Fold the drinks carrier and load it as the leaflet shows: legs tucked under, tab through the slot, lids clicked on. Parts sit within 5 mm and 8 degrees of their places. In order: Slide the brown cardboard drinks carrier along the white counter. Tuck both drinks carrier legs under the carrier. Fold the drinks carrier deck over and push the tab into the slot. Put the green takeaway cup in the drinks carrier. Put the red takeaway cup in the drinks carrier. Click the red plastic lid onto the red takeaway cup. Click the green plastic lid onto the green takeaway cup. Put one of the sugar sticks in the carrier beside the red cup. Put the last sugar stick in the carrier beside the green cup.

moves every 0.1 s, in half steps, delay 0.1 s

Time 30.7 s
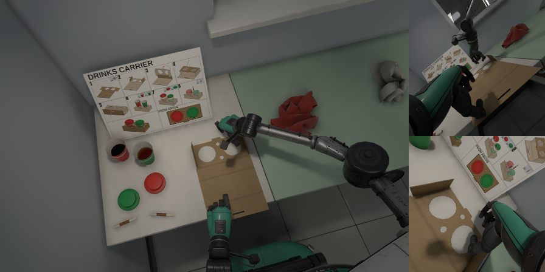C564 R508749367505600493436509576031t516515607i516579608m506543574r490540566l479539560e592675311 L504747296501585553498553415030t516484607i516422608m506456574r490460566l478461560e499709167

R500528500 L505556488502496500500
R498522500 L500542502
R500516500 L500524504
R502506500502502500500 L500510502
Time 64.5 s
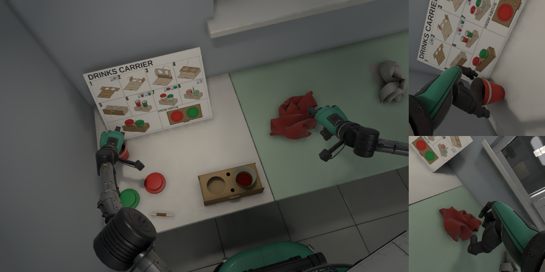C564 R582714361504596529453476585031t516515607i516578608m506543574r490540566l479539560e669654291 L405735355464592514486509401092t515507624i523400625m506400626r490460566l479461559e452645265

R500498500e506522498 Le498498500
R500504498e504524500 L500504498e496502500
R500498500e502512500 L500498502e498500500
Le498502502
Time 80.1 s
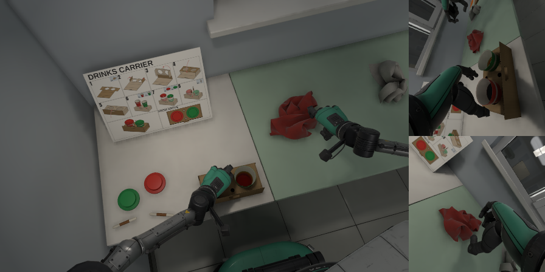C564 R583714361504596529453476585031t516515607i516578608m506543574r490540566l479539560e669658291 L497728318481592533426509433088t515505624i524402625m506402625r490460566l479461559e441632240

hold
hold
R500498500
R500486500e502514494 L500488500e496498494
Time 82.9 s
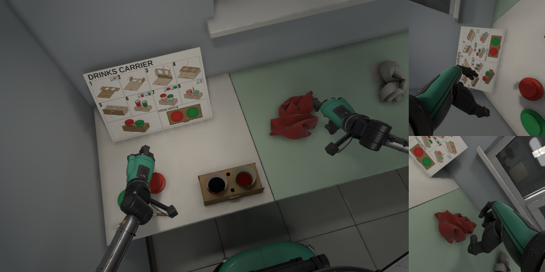C564 R583703361503596529453476585031t516515607i516578608m506543574r490540566l479539560e669666286 L433705322448580530470516406088t515505624i524402625m506402625r490460566l479461559e433646205

L440564474493472491500e519616479
L469576482491480489500e528616496
L500578498489488487500e533610512
L525576512489494485500e536598527
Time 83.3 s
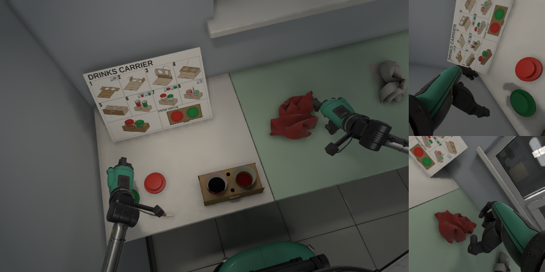C564 R583703361503596529453476585031t516515607i516578608m506543574r490540566l479539560e669666286 L418718316449584516491513401088t515505624i524402625m506402625r490460566l479461559e437669201

L545570521489500483500e538586535
L556560528489504485500e537574539
L560548532491508487500e535562541
L560536532493510489500e531548538
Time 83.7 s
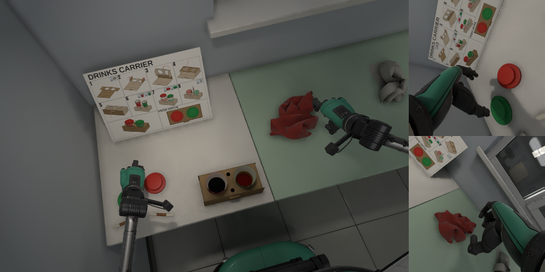C564 R583703361503596529453476585031t516515607i516578608m506543574r490540566l479539560e669666286 L426733319459591508493505400088t515505624i524402625m506402625r490460566l479461559e445688208

L552526528497508490500e526536532
L541516521499506492500e518524523
L525508514498504496500e511514515
L512502507
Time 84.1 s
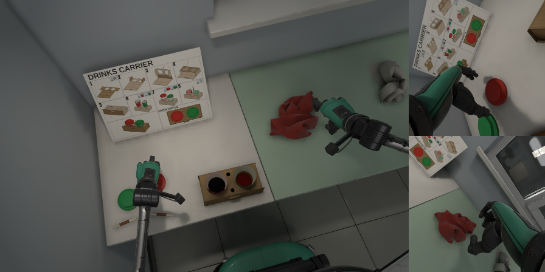C564 R583703361503596529453476585031t516515607i516578608m506543574r490540566l479539560e669666286 L437740325466594506487502401088t515505624i524402625m506402625r490460566l479461559e450696214

hold
hold
hold
hold
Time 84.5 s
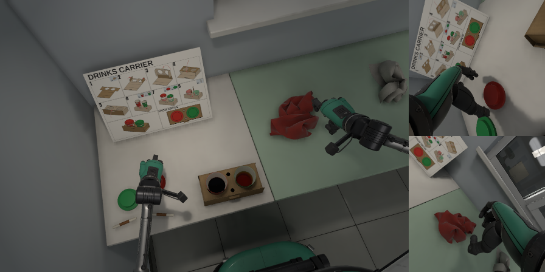C564 R583703361503596529453476585031t516515607i516578608m506543574r490540566l479539560e669666286 L439740326466594506487502401088t515505624i524402625m506402625r490460566l479461559e451697216

hold
L498498498
hold
hold
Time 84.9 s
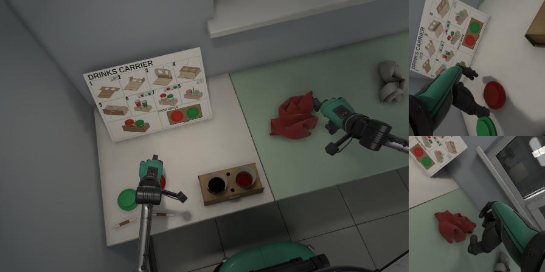C564 R583703361503596529453476585031t516515607i516578608m506543574r490540566l479539560e669666286 L439740326466594506487502401088t515505624i524402625m506402625r490460566l479461559e451697215

hold
hold
Lt500501500i498498500m500512499
Lt500504500i495495500m499533489
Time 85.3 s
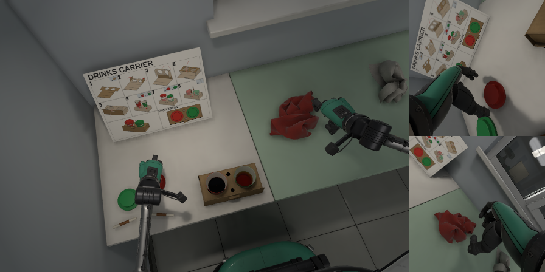C564 R583703361503596529453476585031t516515607i516578608m506543574r490540566l479539560e669666286 L439740326466594506487502401088t515505624i524402625m506402625r490460566l479461559e451697215

Lt499506499i493494499m499549467
Lt500506499i494495499m501539453
Li496498499
Lm501505483
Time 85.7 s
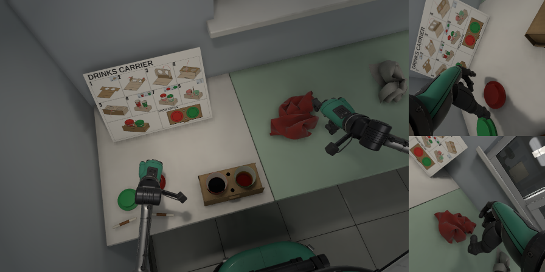C564 R583703361503596529453476585031t516515607i516578608m506543574r490540566l479539560e669666286 L439740326466594506487502401072t515510624i517395624m505452593r490460566l479461559e451697215

Lm500501495
hold
L500504500500502500500t500491501i500504501
L496514498t500486502i500509502
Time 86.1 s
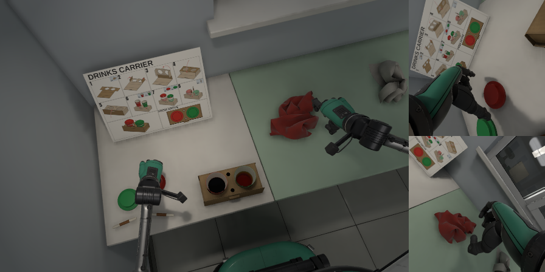C564 R583703361503596529453476585031t516515607i516578608m506543574r490540566l479539560e669666286 L439740326466594506487502401072t515512623i515394624m506456575r490460566l479461559e451697215

L494526496t500485501i500512501
L492534493t500495500i500512500
L494536496t500497500i500504500
L496532496i500501500
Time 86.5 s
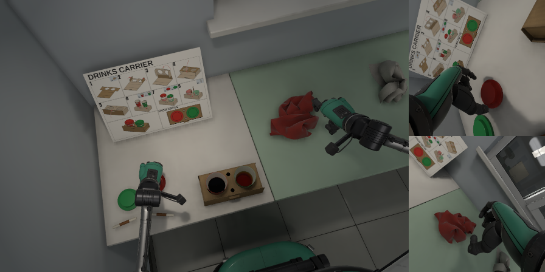C564 R583703361503596529453476585031t516515607i516578608m506543574r490540566l479539560e669666286 L438745325466594506486502401050t516497625i515408625m506456575r490460566l479461559e451697215

L500524498t500492500i500505501m500500499r500500499l500500499
L500518500t499500500i500501500r500501500l501500500
L500510500t500497500i500504500r500500499
L500504500t500502500i500498500r500500501l500500501
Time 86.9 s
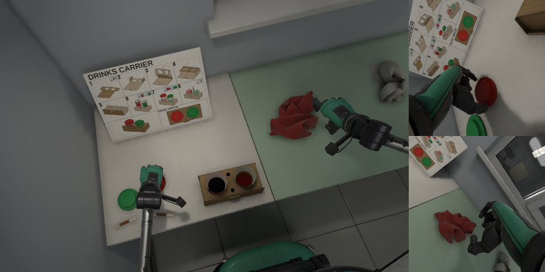C564 R583703361503596529453476585031t516515607i516578608m506543574r490540566l479539560e669666286 L437750325466594506486502401045t516493625i515412626m506456574r490460566l478461559e453699215

Lt500499500i500501500
Lt500494500i500505500m500500499r500500499l500500499
Lt500489500i500511500m500500497r500500497l501500497
Lt500502500i500499500m500500501r500499500l501500500
